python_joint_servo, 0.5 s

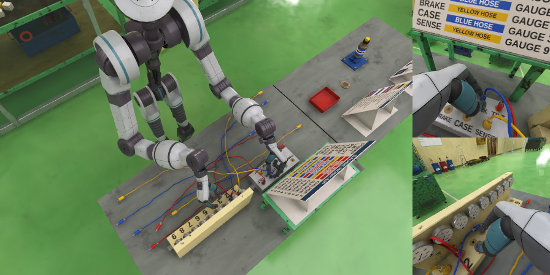R joints 23 14 -22 110 -12 -85 97, 696 -150 102, 47 35 -81, 47 -88 -11, 13, tips 21 35 153, 23 81 155, 9 54 93. L joints 23 13 -7 99 17 -62 54, 757 176 81, 29 -56 -77, -86 -51 4, 0, tips 21 -46 152, 24 -78 155, 9 -56 78. Torso joints 562. Base. Camera 1021 -468 1580, -38 30 -88, 62 78 0
right.servo_j([0.395, 0.244, -0.377, 1.923, -0.201, -1.488, 1.699])
right.gripper.move(0.013)
right.move_thumb(0.021, 0.035, 0.153)
right.move_index(0.023, 0.081, 0.155)
right.move_middle(0.009, 0.054, 0.093)
left.servo_j([0.408, 0.223, -0.119, 1.723, 0.289, -1.080, 0.939])
left.gripper.move(0.000)
left.move_thumb(0.021, -0.046, 0.152)
left.move_index(0.024, -0.078, 0.155)
left.move_middle(0.009, -0.056, 0.078)
torso.move(0.562)
base.move(0.000, 0.000, 0.000)

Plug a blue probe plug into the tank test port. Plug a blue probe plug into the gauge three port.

right.servo_j([0.390, 0.251, -0.369, 1.945, -0.194, -1.501, 1.690])
right.gripper.move(0.014)
right.move_thumb(0.021, 0.034, 0.153)
right.move_index(0.023, 0.082, 0.155)
left.servo_j([0.427, 0.219, -0.120, 1.744, 0.283, -1.121, 0.949])
left.move_thumb(0.023, -0.057, 0.149)
left.move_index(0.026, -0.060, 0.151)
left.move_middle(0.009, -0.054, 0.086)
